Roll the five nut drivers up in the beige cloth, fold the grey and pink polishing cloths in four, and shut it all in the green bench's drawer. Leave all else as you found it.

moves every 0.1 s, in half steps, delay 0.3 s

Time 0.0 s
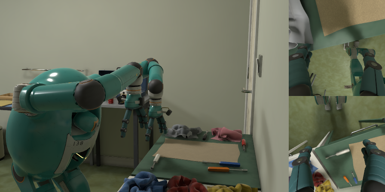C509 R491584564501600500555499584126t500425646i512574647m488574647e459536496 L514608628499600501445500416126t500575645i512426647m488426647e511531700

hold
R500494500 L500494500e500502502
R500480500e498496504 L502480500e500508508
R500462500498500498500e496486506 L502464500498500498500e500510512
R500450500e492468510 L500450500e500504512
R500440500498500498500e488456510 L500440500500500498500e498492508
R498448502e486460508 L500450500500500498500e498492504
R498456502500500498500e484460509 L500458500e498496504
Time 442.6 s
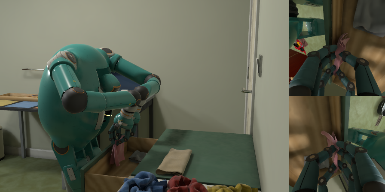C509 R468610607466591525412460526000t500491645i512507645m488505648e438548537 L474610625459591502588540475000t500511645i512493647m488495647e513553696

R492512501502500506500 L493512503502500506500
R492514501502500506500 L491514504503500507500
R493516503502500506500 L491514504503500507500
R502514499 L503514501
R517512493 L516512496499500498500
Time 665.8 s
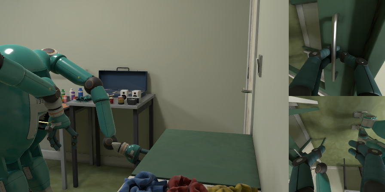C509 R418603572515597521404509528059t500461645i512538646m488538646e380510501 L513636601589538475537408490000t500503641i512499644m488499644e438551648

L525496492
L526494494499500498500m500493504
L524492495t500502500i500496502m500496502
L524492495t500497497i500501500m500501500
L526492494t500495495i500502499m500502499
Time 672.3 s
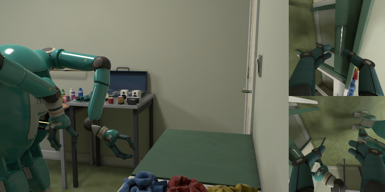C509 R419603572515597521404508528059t500461645i512538646m488538646e380510501 L484625612582552476550415485027t500523645i512478647m488479646e448526654

hold
hold
hold
hold
hold
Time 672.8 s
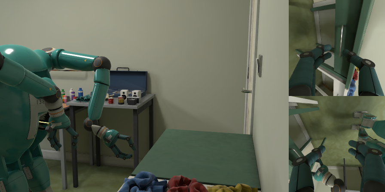C509 R419603572515597521404508528059t500461645i512538646m488538646e380510501 L484625613582552476550415485027t500523645i512478647m488479646e448526654

hold
hold
hold
hold
hold
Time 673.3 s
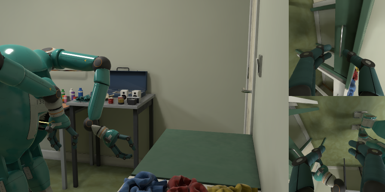C509 R419603572515597521404508528059t500461645i512538646m488538646e380510501 L484625613582552476550415485027t500523645i512478647m488479646e448526654

done
